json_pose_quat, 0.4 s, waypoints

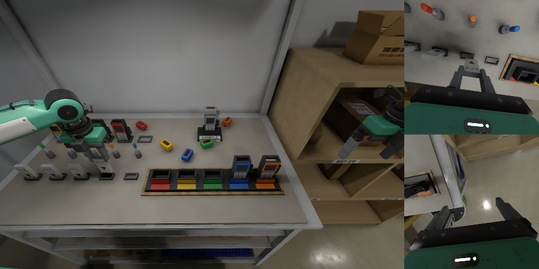R 470 -429 219, 0 0 -100, 7 -100 0, 110. L 471 385 132, 0 0 -100, 9 -100 0, 37. Base. Camera 137 6 570, 74 5 -67, 7 -100 0
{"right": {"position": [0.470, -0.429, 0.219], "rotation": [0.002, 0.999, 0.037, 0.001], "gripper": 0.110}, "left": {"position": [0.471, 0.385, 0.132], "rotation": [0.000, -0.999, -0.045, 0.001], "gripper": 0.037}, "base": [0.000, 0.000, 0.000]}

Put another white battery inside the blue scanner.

{"right": {"position": [0.471, -0.430, 0.219]}, "left": {"position": [0.478, 0.224, 0.179], "rotation": [0.000, -0.999, -0.045, 0.002], "gripper": 0.001}}
